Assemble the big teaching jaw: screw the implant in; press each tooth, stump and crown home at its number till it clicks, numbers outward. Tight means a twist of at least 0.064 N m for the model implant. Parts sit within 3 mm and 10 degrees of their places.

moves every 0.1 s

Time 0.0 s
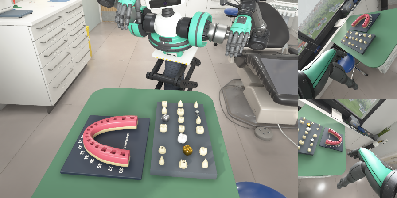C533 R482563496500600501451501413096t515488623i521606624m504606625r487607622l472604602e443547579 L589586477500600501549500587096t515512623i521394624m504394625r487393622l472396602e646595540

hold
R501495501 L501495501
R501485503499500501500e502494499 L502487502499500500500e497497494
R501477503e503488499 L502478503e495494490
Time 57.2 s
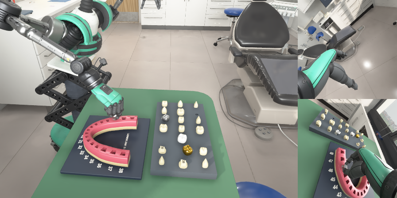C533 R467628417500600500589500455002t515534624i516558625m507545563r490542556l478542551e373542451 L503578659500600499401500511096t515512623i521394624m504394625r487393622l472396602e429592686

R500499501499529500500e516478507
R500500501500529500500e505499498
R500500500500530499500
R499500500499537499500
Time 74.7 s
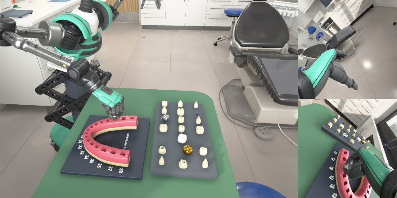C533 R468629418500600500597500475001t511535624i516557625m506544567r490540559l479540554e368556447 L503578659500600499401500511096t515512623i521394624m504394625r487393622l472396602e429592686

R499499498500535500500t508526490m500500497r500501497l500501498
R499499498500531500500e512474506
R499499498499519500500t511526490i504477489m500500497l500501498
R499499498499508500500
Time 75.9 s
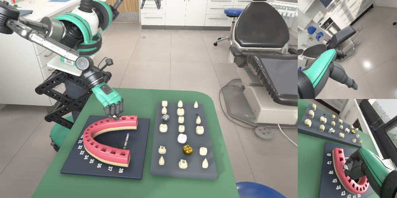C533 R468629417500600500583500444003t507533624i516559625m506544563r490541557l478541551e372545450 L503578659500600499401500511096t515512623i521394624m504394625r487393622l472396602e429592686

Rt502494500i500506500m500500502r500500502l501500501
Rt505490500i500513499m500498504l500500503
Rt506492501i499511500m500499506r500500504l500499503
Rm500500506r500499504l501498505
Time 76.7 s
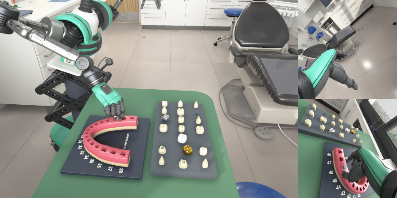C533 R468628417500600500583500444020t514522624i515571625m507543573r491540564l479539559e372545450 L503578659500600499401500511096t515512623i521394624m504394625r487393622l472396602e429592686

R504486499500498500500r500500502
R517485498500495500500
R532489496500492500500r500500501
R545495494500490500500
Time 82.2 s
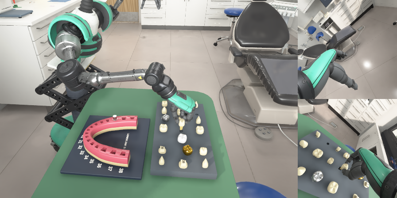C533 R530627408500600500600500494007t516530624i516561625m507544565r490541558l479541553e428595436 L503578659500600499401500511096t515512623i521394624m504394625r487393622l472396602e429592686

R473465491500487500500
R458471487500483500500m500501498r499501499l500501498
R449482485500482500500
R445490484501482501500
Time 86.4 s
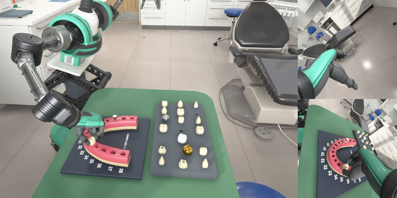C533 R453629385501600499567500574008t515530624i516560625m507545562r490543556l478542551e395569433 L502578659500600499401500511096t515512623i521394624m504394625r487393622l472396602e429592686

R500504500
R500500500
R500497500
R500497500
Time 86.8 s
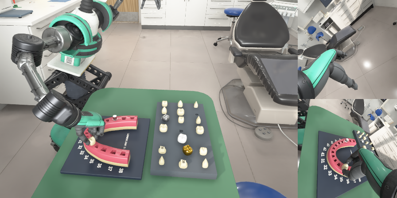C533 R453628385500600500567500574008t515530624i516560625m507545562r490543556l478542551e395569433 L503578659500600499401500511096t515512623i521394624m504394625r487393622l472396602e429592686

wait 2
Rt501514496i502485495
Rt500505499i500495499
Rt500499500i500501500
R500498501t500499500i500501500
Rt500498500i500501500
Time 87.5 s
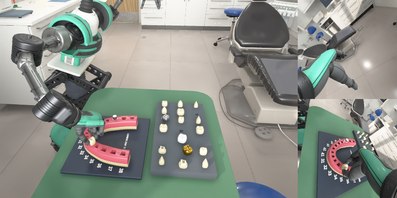C533 R453628385500600500567500574011t515528624i516562626m507545562r490543556l478542551e395569433 L503578659500600499401500511096t515512623i521394624m504394625r487393622l472396602e429592686

R500499500t500498500i500502500
Rt500495500i500507500m500500502r500499501l500499501
Ri499507500m500497504r500500503
Rt500497500m500498507r500499504l500499504
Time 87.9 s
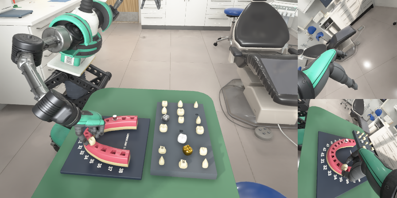C533 R453628385500600500567500574018t515524625i516568626m507544564r490543557l478541551e395569433 L503578659500600499401500511096t515512623i521394624m504394625r487393622l472396602e429592686

Rm500499507r500499503
Ri500501500m499500506r500497504l501499506
Rm499501504r500498504
R500498500m500500502r500498503l501499504
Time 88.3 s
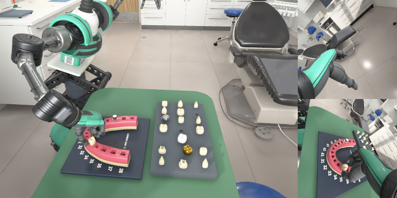C533 R453628385500600500567500574019t515523624i515570626m506543572r490540562l478540557e395569433 L503578659500600499401500511096t515512623i521394624m504394625r487393622l472396602e429592686

R500492500m500500502r500500502
R501485502500501500500r500500502
R511481510500504500500
R523482519500508500500
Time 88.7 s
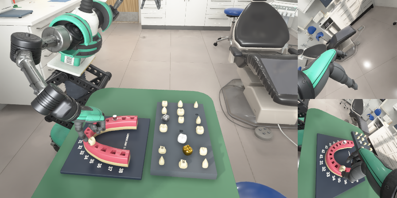C533 R454623386500600500568500573019t515523624i515571626m506543574r490540565l479539559e393567433 L503578659500600499401500511096t515512623i521394624m504394625r487393622l472396602e429592686

R535489528500512500500r500501501
R542495533500514500500
R546499536500515500500
R547500537500515499500
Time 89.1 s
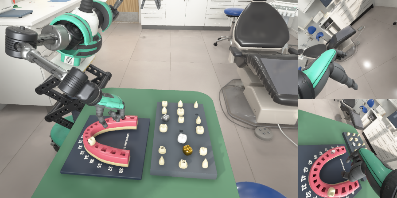C533 R468620397499600500579501562019t515523624i515571626m506543574r490540566l479539560e390563435 L503578659500600499401500511096t515512623i521394624m504394625r487393622l472396602e429592686

R547500537500515499500
R547500537500515499500e507494500
R547500537500516499500
R547500538500516499500
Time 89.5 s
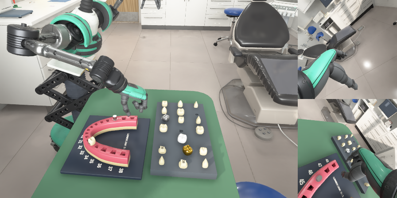C533 R490620414499600500591501541019t515523624i515571626m506543574r490540566l479539560e393561435 L503578659500600499401500511096t515512623i521394624m504394625r487393622l472396602e429592686

R548500538500515499500
R547501537499514499500
R538502529499512499500
R528502522500509499500e517530494
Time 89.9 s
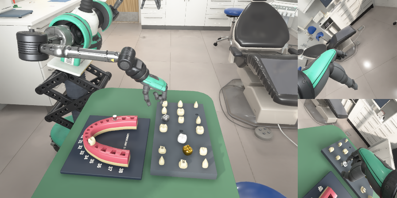C533 R507620428499600500597501523019t515523624i515571626m506543574r490540566l479539560e402566433 L503578659500600499401500511096t515512623i521394624m504394625r487393622l472396602e429592686

R520502515500507499500e515558493
R520502514500507499500e521572499
R527504518500510500500e532566506
R539503529499512500500
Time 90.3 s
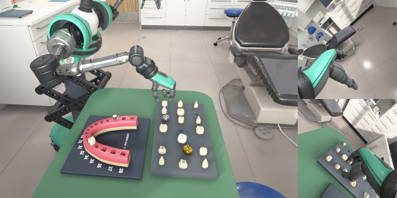C533 R516621435500600501599500511019t515523624i515571626m506543574r490540566l479539560e411590432 L503577658500600499401500511096t515512623i521394624m504394625r487393622l472396602e429592686

R541508533499513500500
R539508531499513499500
R529510523499510500500
R519510515499507500500
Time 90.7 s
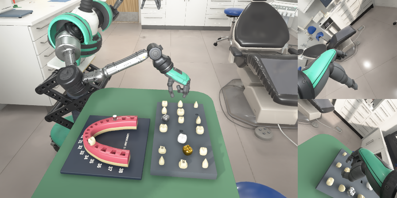C533 R531624446500600501600500496019t515523624i515571626m506543574r490540566l479539560e428603438 L503578659500600499401500511096t515512623i521394624m504394625r487393622l472396602e429592686

R510509508500504500500
R504505504500502499500
hold
hold
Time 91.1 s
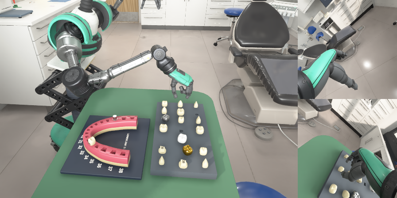C533 R535627449500600500600500491019t515523624i515571626m506543574r490540566l479539560e430604440 L503578659500600499401500511096t515512623i521394624m504394625r487393622l472396602e429592686

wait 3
R499500499
hold
hold
R500500500
hold
R500501500
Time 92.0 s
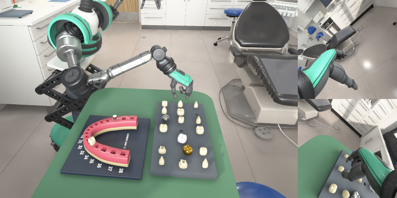C533 R534627449500600500600500491019t515523624i515571626m506543574r490540566l479539560e430604440 L503578659500600499401500511096t515512623i521394624m504394625r487393622l472396602e429592686

R499504500
R499509499
R499514499
R500516499
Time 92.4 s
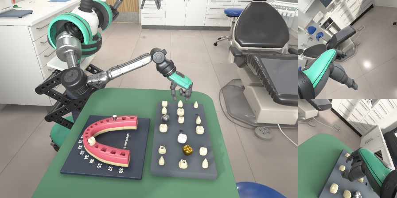C533 R534630449500600500600500491019t515523624i515571626m506543574r490540566l479539560e429605440 L503578659500600499401500511096t515512623i521394624m504394625r487393622l472396602e429592686

R500515500
R500511500
R500506500
hold
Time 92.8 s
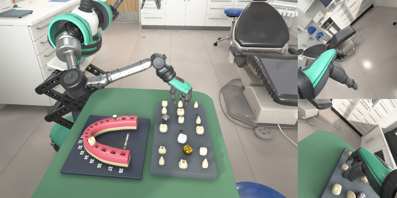C533 R534635449500600500600500491019t515523624i515571626m506543574r490540566l479539560e428606440 L503578659500600499401500511096t515512623i521394624m504394625r487393622l472396602e429592686

hold
Rt500503500i500496500
Rt500505500i500494500
Rt500505500i500494500
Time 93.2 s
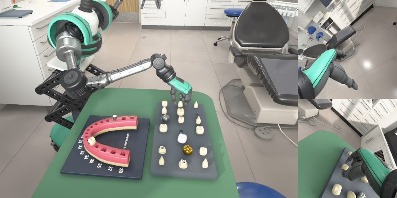C533 R534636449500600500600500491014t515526624i516566626m506543574r490540566l479539560e428606440 L503578659500600499401500511096t515512623i521394624m504394625r487393622l472396602e429592686

Rt500505500i500493500
Rt500505500i500493500
Rt500504500i501493500
Rt500500499i500497499
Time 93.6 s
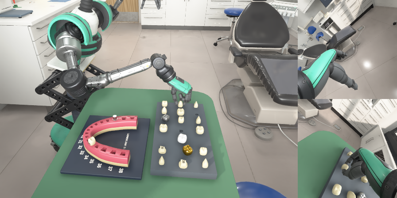C533 R534635449500600500600500491007t515530625i516560627m506543574r490540566l479539560e428606440 L503578659500600499401500511096t515512623i521394624m504394625r487393622l472396602e429592686

Rt500507498i501492497m500500499r500500499l500500499
Rt501514496i502486495m500500497r500500497l500500497
Rt502519494i503483493
Rm500500497r500500497l501500497
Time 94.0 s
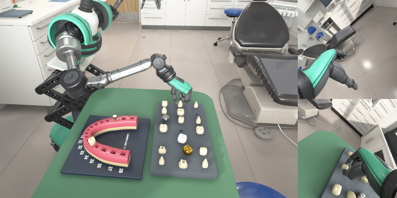C533 R534636449500600500600500491005t515530624i516558625m506543572r490540563l479539557e428606440 L503578659500600499401500511096t515512623i521394624m504394625r487393622l472396602e429592686

R500498500i503483494m500500497r500500497
R500496500m500500497r500500497l501501498
R500489500m500500497r500500497l500500498
R499482500
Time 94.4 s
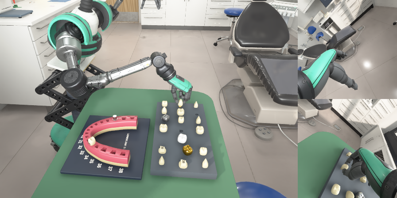C533 R534633449500600500600500491005t515531624i517559626m506544568r491540560l479539554e429606440 L503578659500600499401500511096t515512623i521394624m504394625r487393622l472396602e429592686

R496470498500498500500m500500497r500500497l500500498
R491461494500495500500
R479459486500491500500m500500497r499501498l500501498
R468464478500489501500
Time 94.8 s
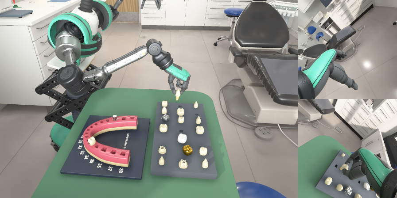C533 R530620446500600500600500497005t515531624i517559626m506544565r490540558l479540552e427601438 L503578659500600499401500511096t515512623i521394624m504394625r487393622l472396602e429592686

R458475470500488501500
R454485467501488500500m500501498r500501499l500501499e448461483
R460493472501490500500e446442487
R469497480500492501500e457422496
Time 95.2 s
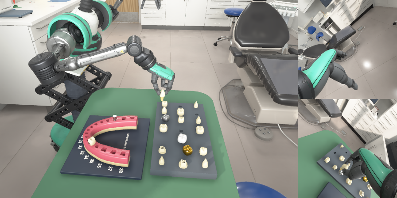C533 R512612433500600500599500514005t515531624i517559626m506545563r490542556l478541551e408585431 L503577658500600499401500511096t515512623i521394624m504394625r487393622l472396602e429592686

R474499483500494501500t503517495r500502499l500501500e468428504
R471500480501494500500
R462500472501492500500
R454499466501490500500
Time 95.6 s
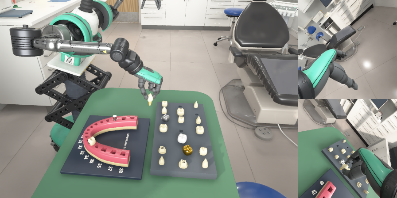C533 R502612426500600500597500523005t515531624i517559626m506545563r490543556l478542551e396562434 L503578659500600499401500511096t515512623i521394624m504394625r487393622l472396602e429592686

R450500464501489500500
R450500465501488500500
R450501466500488501500
R450501466500488501500
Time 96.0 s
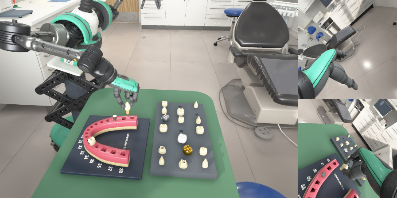C533 R479612410501600500592499540005t515531624i517559626m506545562r490543556l478542551e385559437 L503578659500600499401500511096t515512623i521394624m504394625r487393622l472396602e429592686

R450501465500488501500
R450501465500488501500
R451502465500488502500
R454504467500488502500
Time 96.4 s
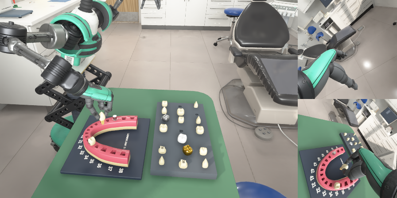C533 R459612396501600500584499554005t515531624i517559626m506545562r490543556l478542551e381560439 L503578659500600499401500511096t515512623i521394624m504394625r487393622l472396602e429592686

R461510473501490501500
R471516480501492501500
R485519490
R495517497
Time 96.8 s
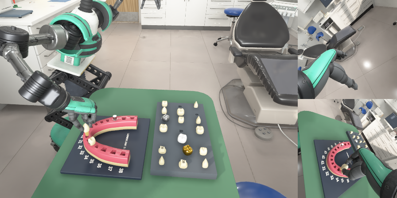C533 R449619389501600501579499561005t515531624i517559626m506545562r490543556l478542551e382563437 L503578659500600499401500511096t515512623i521394624m504394625r487393622l472396602e429592686

R500510500
hold
R500500500499500501500
hold
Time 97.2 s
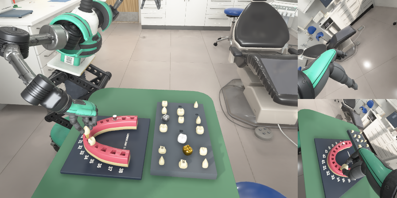C533 R449620389500600500579500562005t515531624i517559626m506545562r490543556l478542551e383564437 L503578659500600499401500511096t515512623i521394624m504394625r487393622l472396602e429592686

hold
R501503500500502500500
R502507499500503500500
R502508499t504517495
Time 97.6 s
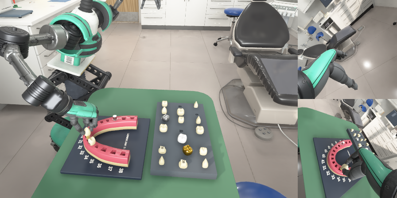C533 R449622389500600500580500559005t516531624i517559626m506545562r490543556l478542551e382564437 L503578659500600499401500511096t515512623i521394624m504394625r487393622l472396602e429592686

R501506500
R500505500
R500504500
R500503500
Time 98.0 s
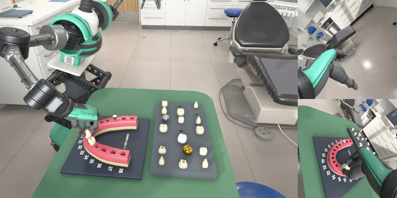C533 R449624389500600500580500559005t517531624i517559626m506545562r490543556l478542551e383565437 L503578659500600499401500511096t515512623i521394624m504394625r487393622l472396602e429592686

hold
hold
hold
R499503501
R499507500
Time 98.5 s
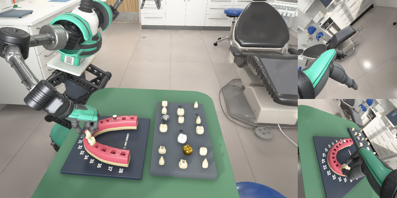C533 R449625389500600500580500559005t517531624i517559626m506545562r490543556l478542551e383565437 L503578659500600499401500511096t515512623i521394624m504394625r487393622l472396602e429592686

R499510500t501517495i502482493
R500510500
R500510500
R500509500
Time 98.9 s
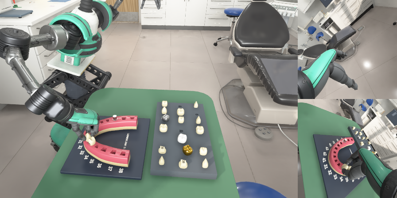C533 R449628389500600500581500559006t517531624i516559626m506545562r490543556l478542551e383565436 L503578659500600499401500511096t515512623i521394624m504394625r487393622l472396602e429592686

R500512500
R500514500
R500514500501500500500
R500512500t500518494
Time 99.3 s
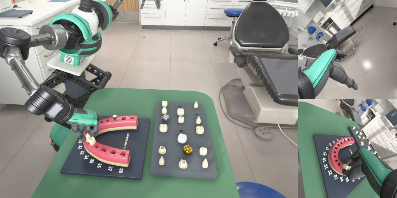C533 R449629389501600499581500559006t517530624i516558625m506545562r490543556l478542551e383566436 L502578659500600499401500511096t515512623i521394624m504394625r487393622l472396602e429592686

R500509500
R500505500
R500501500
R500497500
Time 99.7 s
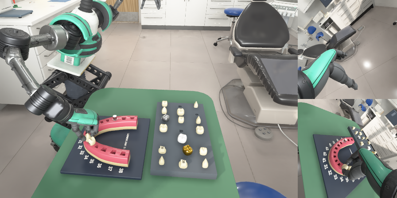C533 R449628389501600500581500559006t516530624i516558625m506545562r490543556l478542551e383565437 L503578659500600499401500511096t515512623i521394624m504394625r487393622l472396602e429592686

R500497500e502496500
hold
hold
hold
Rt500513496i502487495
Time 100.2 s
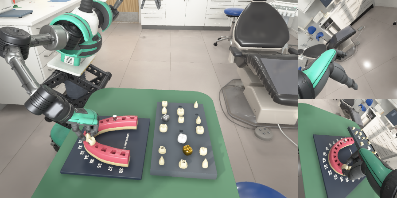C533 R449628389500600500581500559006t517530624i516558625m506545562r490543556l478542551e383565437 L503578659500600499401500511096t515512623i521394624m504394625r487393622l472396602e429592686

Rt500504499i501495499
Rt500499500i500501500
R500498500t500499500i500501500
Rt500499500i500502500
Rt500498500i500502500
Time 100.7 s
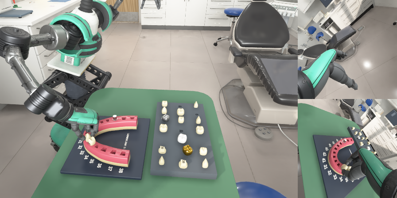C533 R449628389501600500581499559009t517528624i516560626m506545562r490543556l478542551e383564437 L503578659500600499401500511096t515512623i521394624m504394625r487393622l472396602e429592686

Rt499495500i499507500m500500502r500499501l500499501
Ri499508500r500499502
Rt499498500m500500505r500498506l501498505
Rt499501500m500497506r500499504l501499503
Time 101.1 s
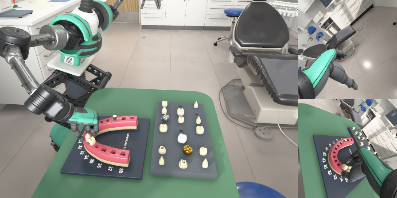C533 R449628389500600500581500559017t516524624i515569626m506544566r490541560l478540554e383564437 L503578659500600499401500511096t515512623i521394624m504394625r487393622l472396602e429592686

R500499500m500499507r500499507l501499506
R500493500r500499505
R501486501m500501504r500499503l500499504
R509480503500502500500r500500501
